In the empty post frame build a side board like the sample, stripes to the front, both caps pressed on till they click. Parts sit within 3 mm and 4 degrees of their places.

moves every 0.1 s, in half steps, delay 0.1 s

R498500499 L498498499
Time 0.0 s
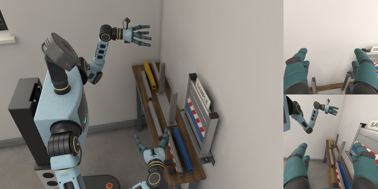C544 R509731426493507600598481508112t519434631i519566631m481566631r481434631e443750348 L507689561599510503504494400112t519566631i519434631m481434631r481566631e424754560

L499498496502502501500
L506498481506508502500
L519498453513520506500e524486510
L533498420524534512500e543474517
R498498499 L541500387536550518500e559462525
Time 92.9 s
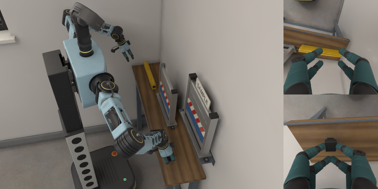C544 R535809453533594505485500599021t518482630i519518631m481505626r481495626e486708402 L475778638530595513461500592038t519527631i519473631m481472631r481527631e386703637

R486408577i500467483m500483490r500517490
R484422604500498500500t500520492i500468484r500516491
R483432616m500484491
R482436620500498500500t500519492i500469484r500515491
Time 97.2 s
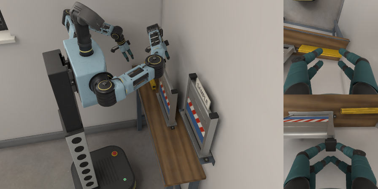C544 R534748588533594507481499598021t518482630i519519631m481506627r481494627e514700507 L475778638530595513461500592038t519527631i519473631m481472631r481527631e386703637

R499522496500500500500
R499522497
R497522497
R499520497
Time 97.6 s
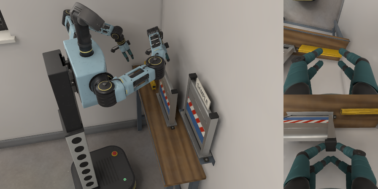C544 R534752587533594508480498598021t518482630i519519631m481506627r481494627e515701506 L475778638530595513461500592038t519527631i519473631m481472631r481527631e385704637

R499516496
hold
R499506496
R499498496
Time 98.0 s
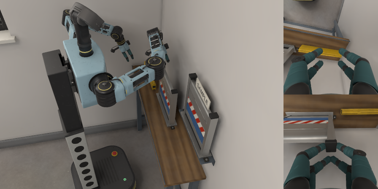C544 R534753588533594508480498598021t518482630i519519631m481506627r481494627e515701506 L475778638530595513461500592038t519527631i519473631m481472631r481527631e386704637

R499492496i500472487m500488493
R499488496
hold
R497490495
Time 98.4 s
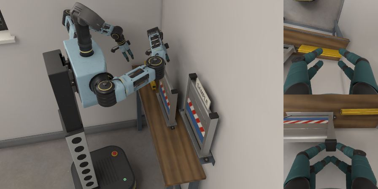C544 R534752588533594508480499598021t518482630i519519631m481505627r481494627e515701506 L475779638530595512461500592038t519527631i519473631m481472631r481527631e385704637

R497490495
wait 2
R497494495t500508497i500486495m500494497r500506497
R497496495t500501500i500501500m500501500r500501500
R497498495t500498500i500502500m500502500r500498500
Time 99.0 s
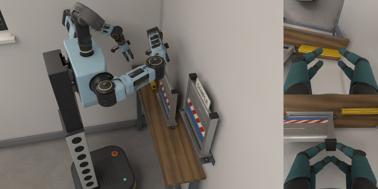C544 R534752588534594508480499598022t519482630i519520631m481506627r481494627e515701506 L475778638530595512461500592038t519527631i519473631m481472631r481527631e385704637

Rt500496500i500504500m500504500r500496500
Rt500489500i500509499m500515502r500485502
R499498497t500489500i500512499m500519503r500481503
R499482497i500507499m500518503r500482503
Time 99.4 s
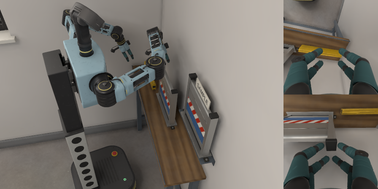C544 R534752587534594508480499598036t519474631i519526631m481515628r481486628e515701506 L475778638530595513461500592038t519527631i519473631m481472631r481527631e385704637

R495460494t500497500i500503500m500512502r500488502
R483436488m500507501r500493501
R469422480r500496501
R452422473497502501500
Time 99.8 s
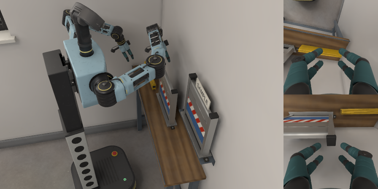C544 R532743586534594508480498598047t519469631i519532631m481530631r481471631e515697505 L475778638530595512461500592038t519527631i519473631m481472631r481527631e385704637

R445428468497502503500
R451444470r500499500
R462460475497500503500
R476476484
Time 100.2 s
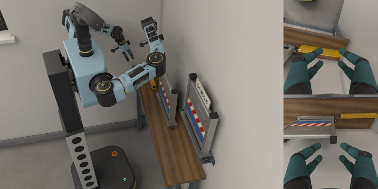C544 R525734582533594507481499598047t519469631i519532631m481530631r481469631e516693503 L475778638530595513461500592038t519527631i519473631m481472631r481527631e385704637

hold
hold
hold
hold
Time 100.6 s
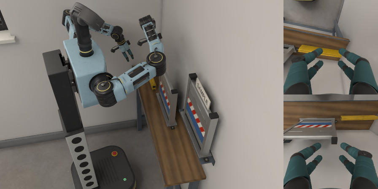C544 R523732581532595506481500598047t519469631i519532631m481530631r481469631e516692503 L475778638530595513461500592038t519527631i519473631m481472631r481527631e385704637

hold
hold
hold
hold
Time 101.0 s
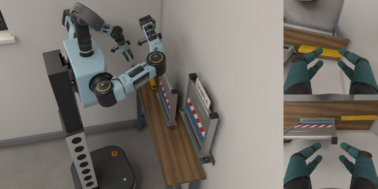C544 R523732581532595506481500598047t519469631i519532631m481530631r481469631e516692503 L475778638530595513461500592038t519527631i519473631m481472631r481527631e385704637

hold
hold
hold
hold
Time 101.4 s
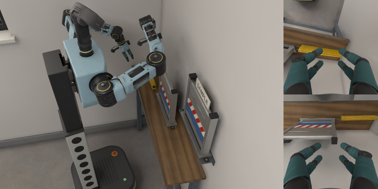C544 R523732581532595506481500598047t519469631i519532631m481530631r481469631e516692503 L475778638530595513461500592038t519527631i519473631m481472631r481527631e385704637

done
